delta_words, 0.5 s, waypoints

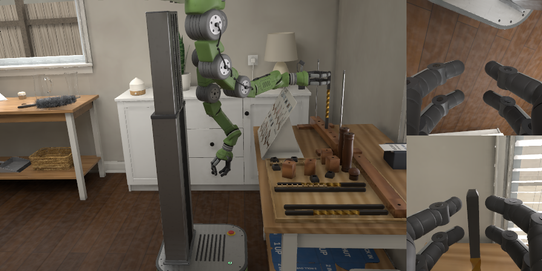R 587 320 1775, 100 0 -4, -4 1 -100, 23, tips 18 -20 146, 18 20 147, -18 20 147, -18 -20 146. L 41 855 1902, -36 93 1, -91 -34 -25, 20, tips 18 18 146, 18 -18 146, -18 -18 146, -18 18 146. Base. Camera 1402, -2 31 95, 100 5 0

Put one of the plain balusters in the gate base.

R left 62 up 25 near 28 tipaway 7 cw 4 tipleft 1 open 1t500500500i500500500m500500500r500500500 L right 0 tipaway 0t500500500i500500500m500500500r500500500 B500500500
